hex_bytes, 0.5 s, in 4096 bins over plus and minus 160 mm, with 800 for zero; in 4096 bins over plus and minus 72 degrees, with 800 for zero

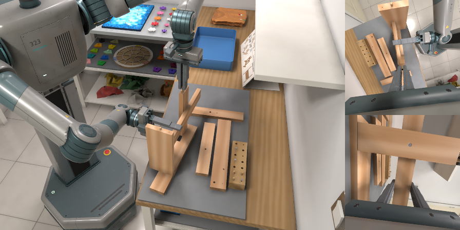R 15 869 769, 91 0 -41, 0 -100 0, 50. L 32 714 872, 1 100 0, -92 1 40, 6. Base. Camera 1818, -1 71 71, 100 1 0

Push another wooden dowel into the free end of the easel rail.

800800800800800800B0E8017FD7CA800800800FFA800800800
